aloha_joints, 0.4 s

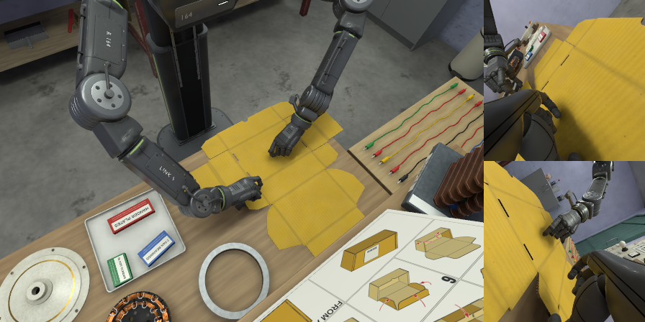R joints 78 35 -123 62 8 46 38, 570 -139 36, 31 39 -87, -15 92 36, 34, tips 13 7 92, 12 71 93, 5 37 62, -8 34 56, -18 33 50. L joints 77 32 -116 89 99 -21 -46, 489 46 3, 17 0 -98, -2 100 0, 34, tips 13 -7 92, 13 -71 93, 5 -37 63, -8 -33 55, -18 -33 50. Torso joints 753. Base. Camera 762 -368 778, -36 32 -88, 57 82 6
[1.346, 0.551, -2.024, 1.553, 1.725, -0.372, -0.797, 0.42, 0.013, -0.007, 0.092, 0.013, -0.071, 0.093, 0.005, -0.037, 0.063, -0.008, -0.033, 0.055, -0.018, -0.033, 0.050, 1.353, 0.615, -2.144, 1.074, 0.144, 0.800, 0.659, 0.42, 0.013, 0.007, 0.092, 0.012, 0.071, 0.093, 0.005, 0.037, 0.062, -0.008, 0.034, 0.056, -0.018, 0.033, 0.050, 0.753, 0.000, 0.000, 0.000]

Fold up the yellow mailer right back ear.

[1.313, 0.540, -2.017, 1.521, 1.740, -0.368, -0.832, 0.49, 0.016, -0.006, 0.095, 0.012, -0.082, 0.096, 0.005, -0.037, 0.062, -0.008, -0.034, 0.056, -0.018, -0.033, 0.049, 1.415, 0.615, -2.149, 1.152, 0.135, 0.755, 0.709, 0.36, 0.014, 0.012, 0.092, 0.012, 0.071, 0.093, 0.005, 0.037, 0.062, -0.009, 0.034, 0.056, -0.018, 0.033, 0.050, 0.752, 0.000, 0.000, 0.000]
